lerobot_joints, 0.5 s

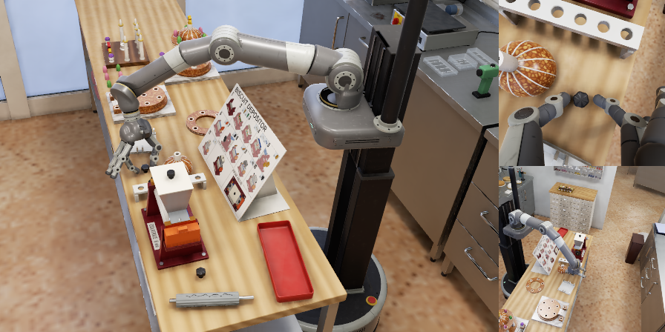R joints 10 75 -3 52 -2 81 -71, 723 -46 30, -17 33 -93, 90 44 0, 41, tips 0 -33 175, 30 125 157, 0 31 178, -30 122 159. Torso joints 899. Base. Camera 625 1538 1333, -14 -76 -64, -99 13 5
{"j1.pos": 9.8, "j2.pos": 74.5, "j3.pos": -2.9, "j4.pos": 52.2, "j5.pos": -1.6, "j6.pos": 81.2, "j7.pos": -70.9, "grip.pos": 27, "thumb_x.pos": 0.0, "thumb_y.pos": -33.5, "thumb_z.pos": 175.5, "index_x.pos": 30.3, "index_y.pos": 124.7, "index_z.pos": 156.7, "middle_x.pos": 0.0, "middle_y.pos": 31.0, "middle_z.pos": 177.9, "ring_x.pos": -30.3, "ring_y.pos": 122.1, "ring_z.pos": 159.4, "t1.pos": 898.6, "forward.pos": 0.0, "left.pos": 0.0, "turn_left.pos": 0.0}

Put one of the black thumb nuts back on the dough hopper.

{"j1.pos": 9.8, "j2.pos": 74.5, "j3.pos": -2.9, "j4.pos": 52.2, "j5.pos": -1.6, "j6.pos": 81.2, "j7.pos": -70.9, "grip.pos": 17, "thumb_x.pos": 0.0, "thumb_y.pos": -26.4, "thumb_z.pos": 175.4, "index_x.pos": 30.3, "index_y.pos": 125.6, "index_z.pos": 156.1, "middle_x.pos": 0.0, "middle_y.pos": 21.9, "middle_z.pos": 177.9, "ring_x.pos": -30.3, "ring_y.pos": 125.1, "ring_z.pos": 156.8, "t1.pos": 898.6, "forward.pos": 0.0, "left.pos": 0.0, "turn_left.pos": 0.0}
